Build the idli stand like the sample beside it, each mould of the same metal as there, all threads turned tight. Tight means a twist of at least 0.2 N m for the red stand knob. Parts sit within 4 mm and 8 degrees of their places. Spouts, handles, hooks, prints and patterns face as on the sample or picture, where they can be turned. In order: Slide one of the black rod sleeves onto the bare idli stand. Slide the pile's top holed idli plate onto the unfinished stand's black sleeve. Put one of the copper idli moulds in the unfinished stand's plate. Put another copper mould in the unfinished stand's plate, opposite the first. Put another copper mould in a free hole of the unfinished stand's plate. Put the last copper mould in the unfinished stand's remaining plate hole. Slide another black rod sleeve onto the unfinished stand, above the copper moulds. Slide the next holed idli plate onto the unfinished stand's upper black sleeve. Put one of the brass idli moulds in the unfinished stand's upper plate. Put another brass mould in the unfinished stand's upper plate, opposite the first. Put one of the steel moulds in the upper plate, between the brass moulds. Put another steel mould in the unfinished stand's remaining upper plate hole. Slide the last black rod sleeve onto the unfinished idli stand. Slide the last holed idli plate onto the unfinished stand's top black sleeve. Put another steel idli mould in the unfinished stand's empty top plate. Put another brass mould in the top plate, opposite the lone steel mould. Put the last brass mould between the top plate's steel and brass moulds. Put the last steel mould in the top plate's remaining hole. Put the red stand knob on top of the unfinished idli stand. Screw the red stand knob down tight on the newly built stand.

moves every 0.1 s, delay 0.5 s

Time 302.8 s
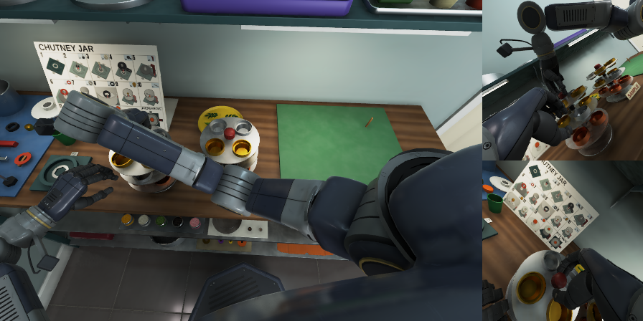C557 R429618340500600500476500597033t515522624i524570626m506571626r490540558l479540552e498607298 L414628313536571561463571439024t515473625i521434626m504434625r488433622l472431609e429630211 E478557

R501499500499444500500t500504501i500495500m500495500r500500502
R501499500500444500500i500494500m500494500
R501499500499448501500t500505500i500494500m500494500
R502499500499468501500t500506500i500494500m500494500
R502498499500489501500t500503500i500494500m500494500
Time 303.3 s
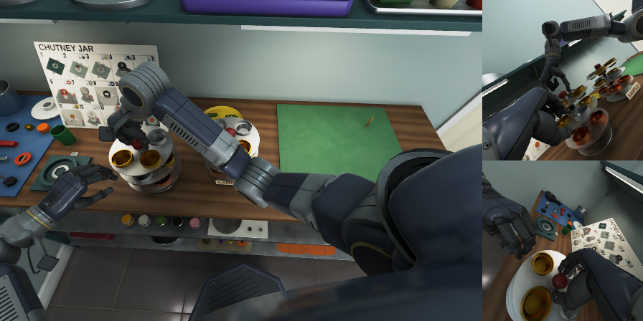C557 R429618339501600500404500529038t515520624i524573626m506574626r490540565l478539558e511611305 L414628313536571561463571439024t515473625i521434626m504434625r488433622l472431609e429630211 E478557

Rt500502499i500498499m500499499
R502499499500500500500t500508498i499496499m500497498r500500499l501500499
Rt501514496i499494498m500495497r500500497l501500497
Rt501516496i499492498m500493497
Rr500500497l501500497
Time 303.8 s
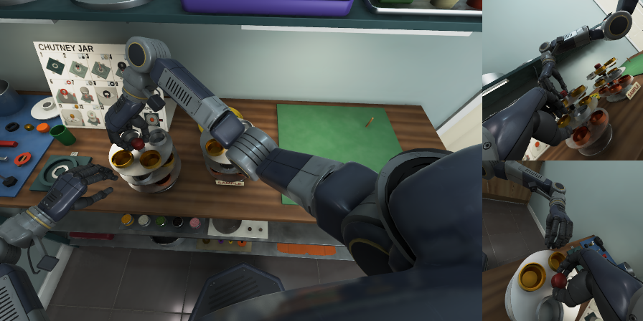C557 R429618339500600500413500450027t515525625i524567626m506566626r490540566l478539559e507597315 L414628313536571561463571439024t515473625i521434626m504434625r488433622l472431609e429630210 E478557

Ri499492498m500492498r500500497l501500497
L502499498
Rt502515496r499500497l500500498
hold
Rr500501497l500501498 L502499499
hold
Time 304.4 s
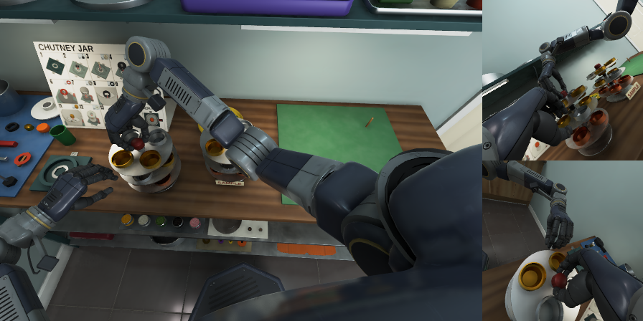C557 R429618339500600500413500450025t515526624i524566626m506566625r491540563l479539556e507597315 L414628313536571561463571439024t515473625i521434626m504434625r488433622l472431609e429630210 E478557

hold
R501499499500523500500r499501499l500501499 L503499501
R501499499500546499500 L504500503
R502498498500555500500 L505500504
R502499498500556500500r500501499l500501499 L505500504
R501499498500556500500 L504500504
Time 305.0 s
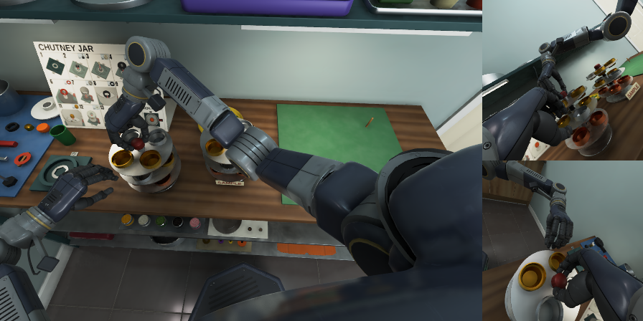C557 R429618339500600500413500450024t515526624i524565626m507565626r490541558l479540552e507597315 L414628312536571561463571439024t515473625i521434626m504434625r488433622l472431609e430630211 E478557

R501499499500555500500 L504500503
R501499498500555500500
R501499498500556499500 Lm500497501
R501499499500556499500 Lm500496501
R501498499500556499500
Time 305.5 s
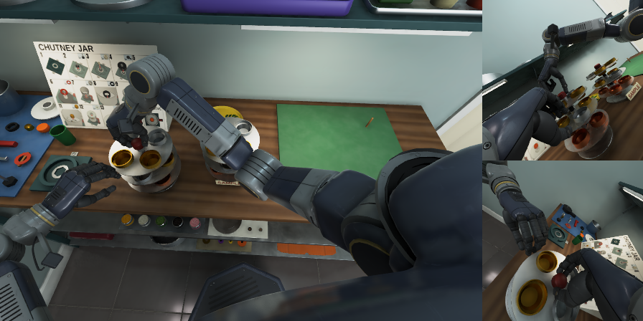C557 R429618339500600500403500523024t514526624i524565626m507566626r490542557l478541551e512609307 L415628314536571560463571439024t515473625i521434626m504434625r488433622l472431609e429630211 E478557

R501498499500556499500 Lm500495501
R501498498500552499500t503511497i499494498m499494497r500501500
R501498498501532499500t501504499i500498499m500498499 L503499501i500498500m499495502
R502498498500508499500t500499500i500501500m500501500r500499500 L503499501500500500500m499494502
R502498499499483500500t500498500i500502500m501502500r500499500
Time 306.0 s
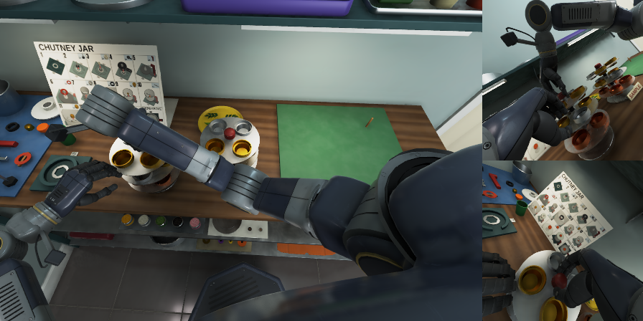C557 R429618340499600499470500595024t514526624i524565626m507566626r490542556l478542551e502608299 L416628315536571561463571439022t515473625i521435625m504436624r488433622l472431609e429630211 E478557

R502499499499463500500t500496500i500503500m500503500
R502500499500455500500t500495500i500504500m500503500 Lm500493503
R502500499500453500500i499505500m500506499r500500503l500499503
R501500500500453500500m500504499r500499504e528517512
R501500500500453500500t501499500r500499507l501498506 Lm500492503
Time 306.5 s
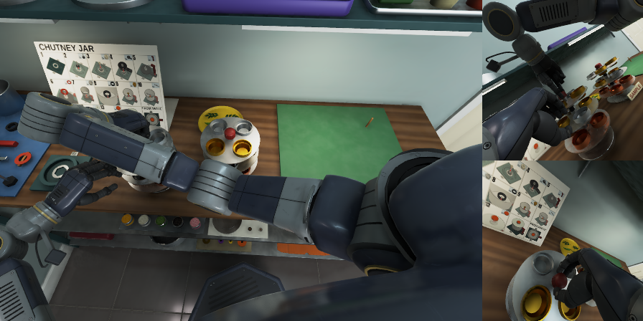C557 R429618340500600500538500593027t514526624i525567626m506567626r490542556l478542551e489597295 L416628316536571561464571439023t515473625i521434625m504436624r488433622l472431609e430630212 E478557

R502499500500454500500m500499500l500499503
R503499500500454500500m500499500r500499504
R502499500500453500500r500500502l500500502 Lm499491503
R502500501500453500500t500504500i500495500m500496500r500500502l501499504
R502500501499453500500i500494500m500495500
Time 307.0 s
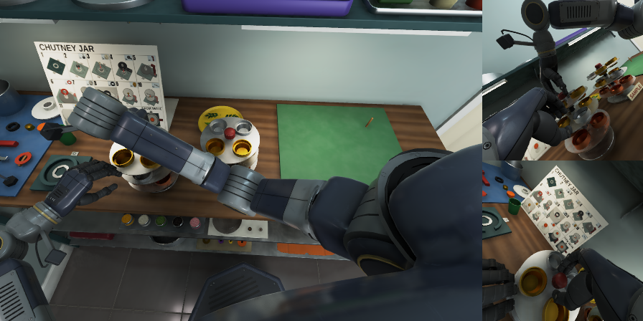C557 R429617340500600500460500592038t514521624i524573626m507574625r490541559l478541553e503609300 L416628316536571561464571439023t515473625i521433625m504435625r488433622l472431609e429630212 E478557

R502500500499457501500t500504500i500494500m500495500 Li501500501
R502499500500473501500t500504500i500494500m500495500 Lm500490503
R502499500t500499500i500494500m500495500
Ri500499499m500495500 Li500499500
R502500500500503500500t500505499i500497499m500499499l500500499 Lm500490503
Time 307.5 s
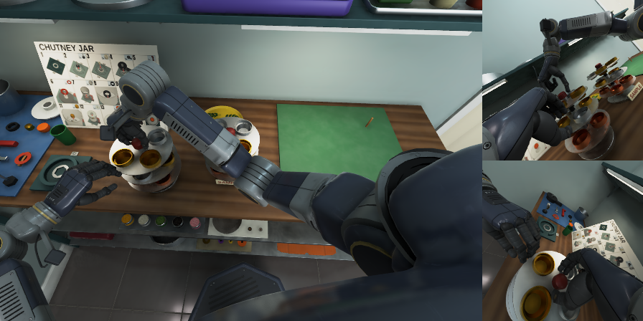C557 R429617340501600501404500528036t515521624i524572626m507572625r490540565l478539558e511610307 L415628316536571561464571439023t515473625i521433625m504435625r488433622l472431609e429630212 E478557

R502500500499519500500t500512497i499495498m500497498r500500497l500500498 Lm500490503
R502500500500537500500t500514497i499494498m499496498l501500497 Li499500500
R502499499500545500500r500500497 Lm499489503
R502499500500547500500t502512498i499493499m500494498r500500497l501501497
R502499500500547500500m500493497r500500497
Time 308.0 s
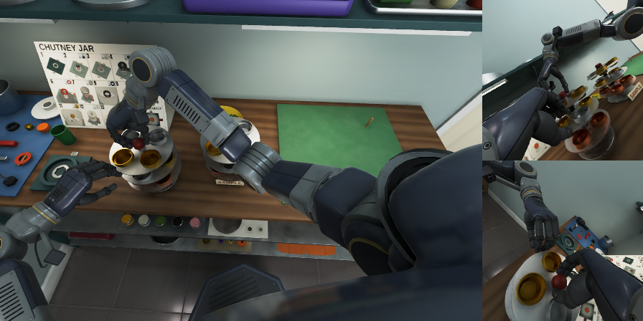C557 R429617340500600501401500487028t516523624i524565626m507566626r490540566l479539560e511605312 L416628316536571561464571439023t515473625i522434626m504435625r488433622l472431609e430630212 E478557

R502499500500547500500t503512497i499492498m500492497r500500497l500500498
R502499500500547500500r500500497l500500498 Lm499488503
R502499500500547500500l500500498
R502499499500547500500 Lm500488503
R502499499500547499500r499501498l500501498
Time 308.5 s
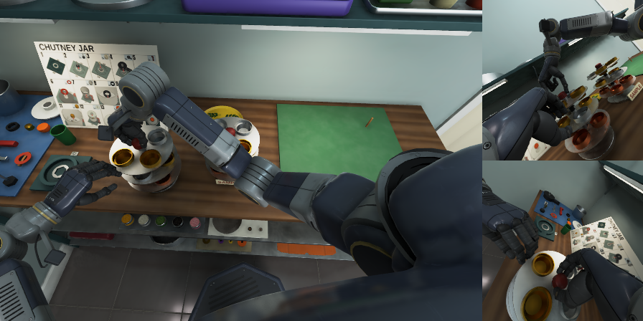C557 R429617340500600500412500548025t514526624i524565625m506567625r490540562l479539556e511611305 L416628316536571561464571439023t515473625i521433626m504435625r488433622l472431609e430630212 E478557

R502499499500547499500
R502499499500544500500t501509498i498494498m500494498r500501499
R503499499500528500500t500503499i499498499m500498499r500500501l500499501 Lm499487503
R503499498499506500500t500499500i500501500m500501500
R502499499499479500500t500498500i500502500m500502500r500499501
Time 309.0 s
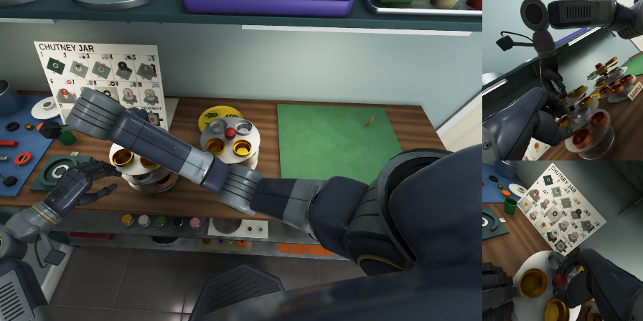C557 R429617340499600500481500598024t515526624i524565626m506567625r491540558l479539553e500607299 L416628316536571561464571439024t515473625i521433626m504435625r488433622l472431609e430630212 E478557

R502500499499457499500t500497500i500502500m500503500e528526511
R503500499500447499500t500496500i500503500m500504500
R502500500500446500500t500504501i499495500m500499500r500500508l501500507
R501500500500446500500t500504501m500499500
R502499500500449501500t500505500i500493500m500499500 Lm500487503
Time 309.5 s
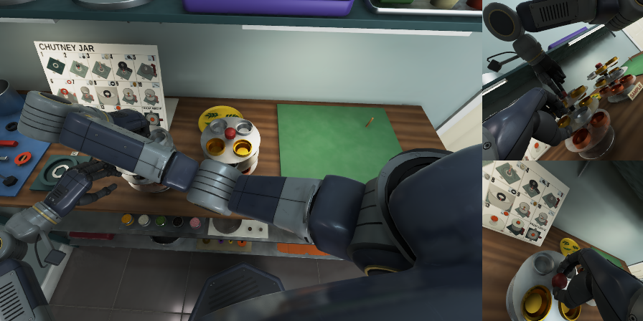C557 R429617340499600500538500593027t515526624i524567626m507568625r490541558l478540553e489597295 L416628316536571561464571439024t515473625i521433626m504434625r488433622l472431609e430630212 E478557

R502499500500468501500t499502499i500497499m500499499
Rt499507498i499495498m500497499r500500499l500500499
Rt500513497i499494498m500494499r500500497l500500497
Rt501512497m500496499
Rr500500497l501500497
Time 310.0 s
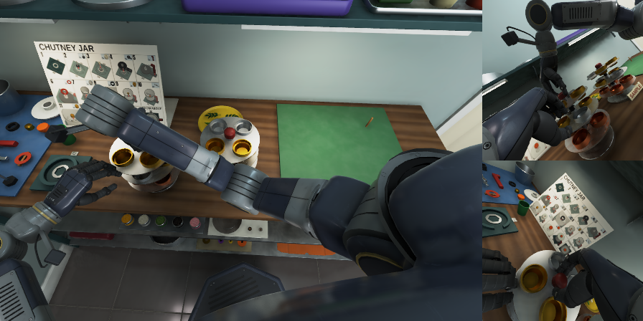C557 R429617340501600500449500586028t516526625i524567626m507570625r490540564l479539558e505610301 L415628316536571561464571439024t515473625i521433626m504434625r488433622l472431609e430630212 E478557

Rr500500497
R502499500499512500500m499496499r500500497l501501498
R502500500499533500500t501511498r500500497l500500498 Lm499490504
R501500500500549500500r500500497l500500498
R502499499500554500500t502512497i499494498m500495498l500500498 Lm499490503
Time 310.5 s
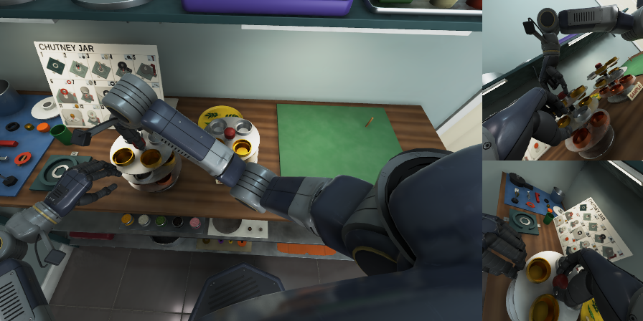C557 R429617340500600500427500569024t515527624i524564625m507568625r490540563l479539557e509612303 L416628316536571561464571439025t515473625i521433626m504432625r488433622l472431609e430630212 E478557

R502499500500554500500r500501498l500501498
R502499500500554500500t502513497i498492498m500493498 Lm500491502
R503499498500542500500t501506498i499496499m500496499
R503499498500521499500t499500500i500500501m500500501r500499501l500499501 Lm500491502
R503499498t499498500i500501500m500501500
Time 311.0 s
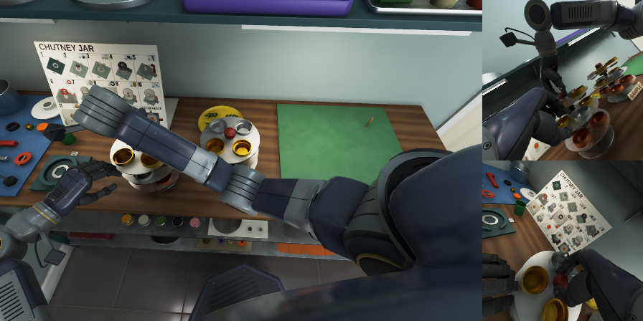C557 R429617340500600500472500596023t515528624i524564625m506569625r490540559l479540553e503609300 L416628316536571561464571439025t515473625i521433626m504432626r488433622l472431609e430630212 E478557

Rt499497500i500502499m500502499
Rt500496500i500503499m500503499 Lm499492502
Rt500494500i499506499m500505500r500500502l501500502
Rt500495500i499506499r500500503l501499502
Ri499504500m500501500l500500505
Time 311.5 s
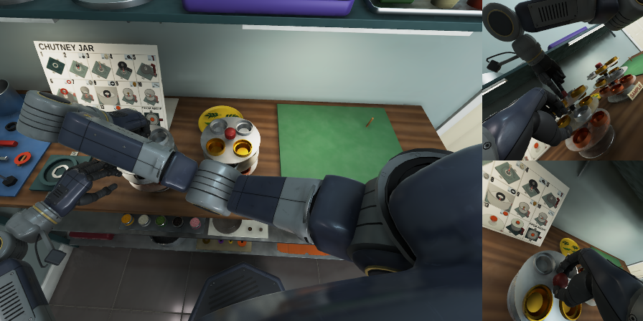C557 R429617340500600501540499592026t515528624i525566626m506570626r491540558l479540552e489597295 L416628316536571561464571439024t515473625i521433626m504433626r488433622l472431609e430630212 E478557

Ri500501500m500498500r500500502
Rr500500502 Lm500493502
Ri500499500l500500502 Lm500493501
R502500500r500500502
Lm500493501
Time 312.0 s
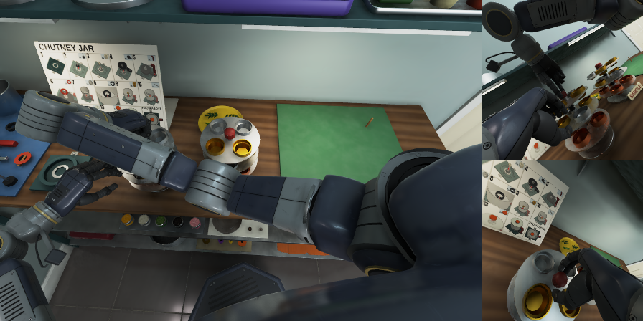C557 R429617340500600500540500592039t515521624i524574625m507576625r491539561l479539555e488596295 L416628316536571561464571439024t515473625i521433626m504433626r488433622l472431609e430630212 E478557

Rr499500502
hold
Rr500501501 Lm500494502
Rr500501501
R503500501
R505500503500497501500
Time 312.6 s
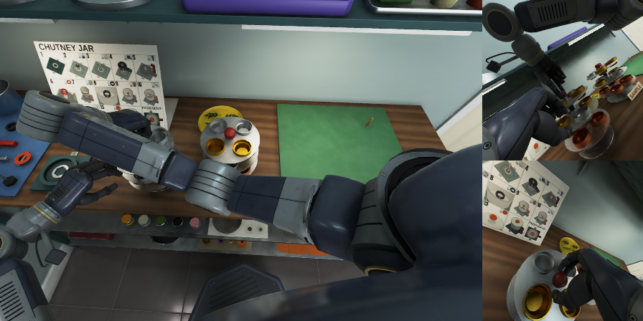C557 R429618340500600500540500592038t515521624i524574625m506574625r490539564l478539559e488596295 L416628316536571561464571439024t515473625i521433626m504433625r488433622l472431609e430630212 E478557

R504499502500480501500e516515508
R503499501500462500500e527524511
R503500500500454500500 Lm500495502
R502500499500453500500
R501499499500453500500
R501499500500452500500
R502499500500452500500
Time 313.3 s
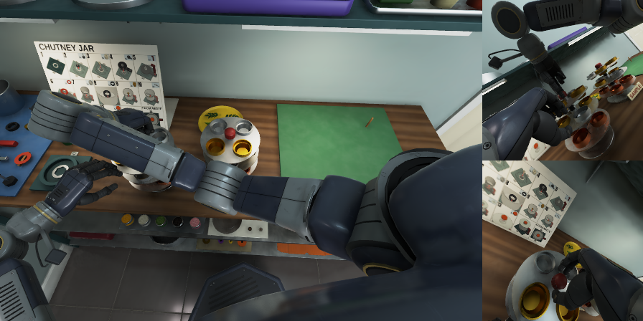C557 R430618341500600500520500598038t515521624i524574625m506574625r490540566l478539559e492600296 L416628316536571561464571439024t515473625i521433626m504433625r488433622l472431609e430630212 E478557

R502499500500453501500
R502500500500453501500
R502500500500453500500 Lm500495502
R502499500500452500500
R502499500499452500500t500504500i500497500m500496500
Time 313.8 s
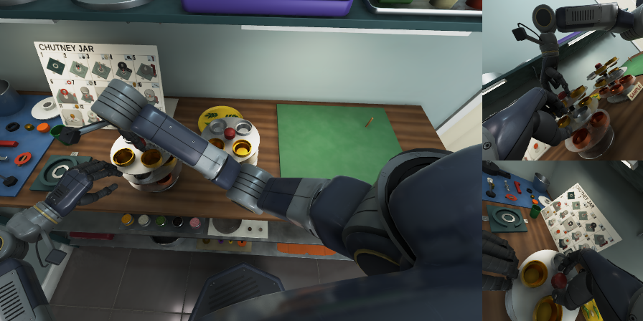C557 R429618341501600500436501577038t515521624i524574625m506574625r490540566l478539559e506611301 L416628316536571561464571439024t515473625i521433626m504433625r488433622l472431609e429630212 E478557

R501500501499452500500i500496500m500495500
R501499500500456501500t500504500i500496500m500495500
R502498499500473501500t500504500i500496500m500495500 Lm499495501
R502499499500490500500i500496500m500495500
Rt500499500i500496500m500501500
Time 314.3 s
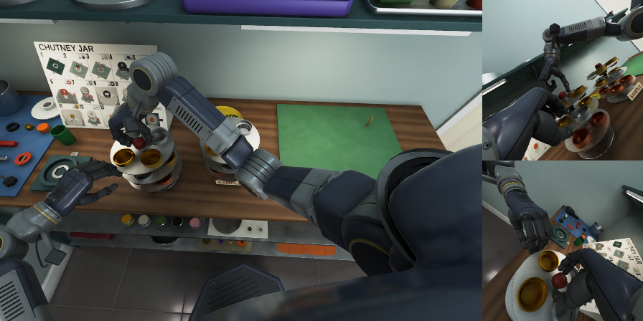C557 R430618340500600501400500499038t515521624i524574625m506574625r490540566l478539559e512608309 L416628316536571561464571439024t515473625i521433626m504433626r488433622l472431609e429630212 E478557

Rt500500499i500501500m500499500
Rt501516496i499494498m500492497r500500499l501500499
Rt503531490i498486496m499484494r500500497l501500497 Lm500496501
Rt503530490i498486496
R501499499500503500500m499485494r500500497l501500497
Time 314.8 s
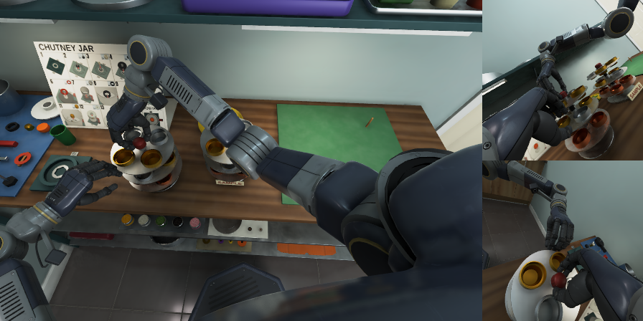C557 R429618341500600500414500449027t515525624i524568625m506567626r490540566l478539559e507597316 L416628316536571561464571439024t515473625i521433626m504433626r488433622l472431609e430630212 E478557

R501499499500516500500r500500497
R501499499500531501500t503529489i498487496l501500498
R501500499500539501500t504531488i498486496m500485494r500500497l500500498 Lm500497501
R501500499500540500500t504535485i498484495m500483493l500500498
R501499499500540500500t505538482i497482493m500481491r500501497l500500498
R501500499500540500500t506540481i497481493m499479490l500501498
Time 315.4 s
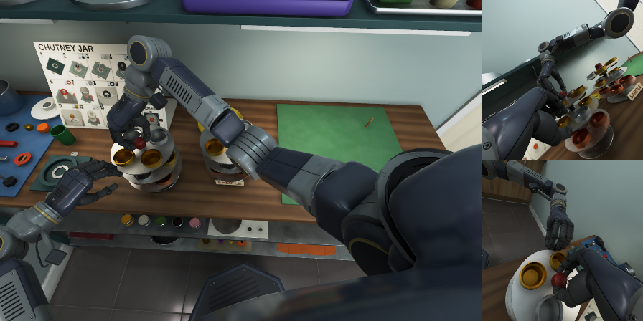C557 R430618341500600500413500451023t515527624i524566625m506566625r490540563l479539556e507597316 L416628316536571561464571439024t515473625i521433626m504433625r488433622l472431609e429630211 E478557

R501499499501540500500m499479490
R501499499501539500500t508539481r500501499l500501499
R501499500500531500500
R501499500500523500500 Lm500499501
R501499500500520500500r499501499l500501499 Lm500499500
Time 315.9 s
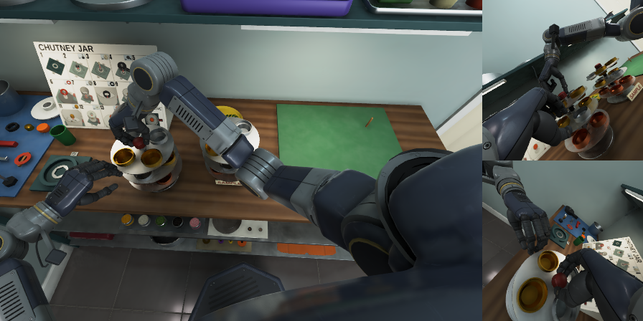C557 R429618341500600500401500516022t513528624i524565625m506566625r490540559l479539553e512609308 L416628316536571561464571439024t515473625i521433626m504433626r488433622l472431609e429630212 E478557

R501499500500520500500
R501499500500519500500 Lm500499500
R501499500500519500500
R502499500500519500500 Lm501500500
R502499499500518500500
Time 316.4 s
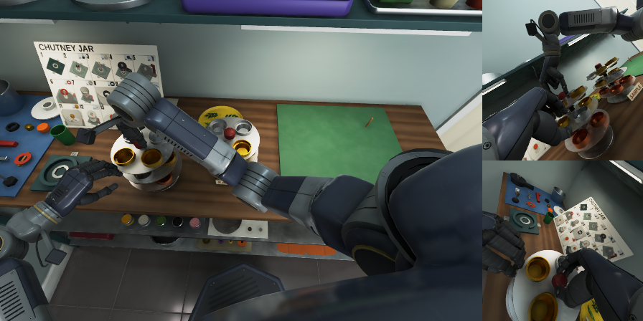C557 R430618341500600500429500570022t513529624i524565625m505566625r490541557l479541552e509612303 L416628316536571561464571439025t515473625i521433626m504432626r488433622l472431609e429630212 E478557

R502499499500511500500 Lm500501500
R502499500500504500500
Rt510539481r500501499
hold
R502499499500501500500
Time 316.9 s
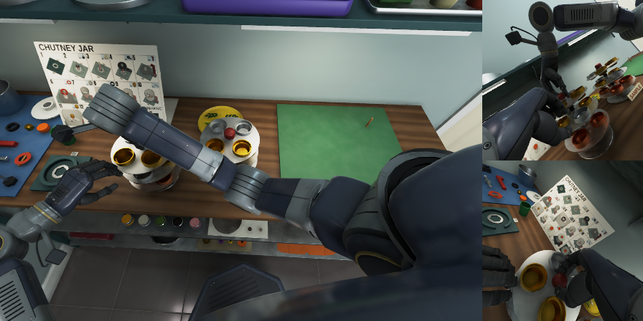C557 R429618341500600500459500591022t512529624i524565625m505566625r490542556l478542551e504610300 L416628316536571561464571439025t515473625i521433626m504432626r488433622l472431609e429630212 E478557

R502499499500507500500
R501499499500514500500
R502499499500517500500
R502499500500518500500
R502499500500518500500
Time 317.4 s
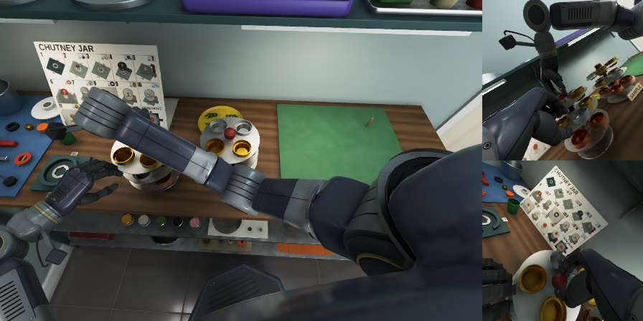C557 R429618341500600500468500595022t513529624i524565625m505566625r490543556l478542551e503609300 L416628316536571561463571439024t515473625i521433626m504433626r488433622l472431609e429630212 E478557

R502499499500516500500
R502499499500510500500t512539481i496481493
hold
hold
R503499499500489500500
